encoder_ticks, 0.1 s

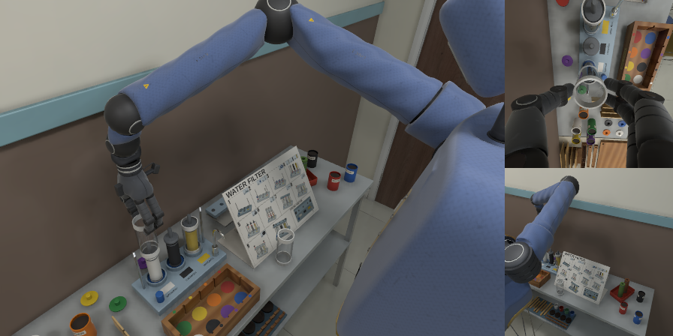R joints 114 -8 -117 83 -62 27 0, 732 265 1147, -1 0 -100, -100 -5 1, 49, tips 0 -36 176, 15 35 178, -15 37 178. Torso joints 845. Base. Camera 51 558 1822, 54 -60 -58, -74 -68 2
3344,1953,719,2998,1343,2355,2051,49,0,-36,176,15,35,178,-15,37,178,845,0,0,2048

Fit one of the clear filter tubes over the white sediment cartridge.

3318,1950,709,2998,1353,2327,2054,34,0,-21,172,15,24,176,-15,23,175,845,0,0,2048
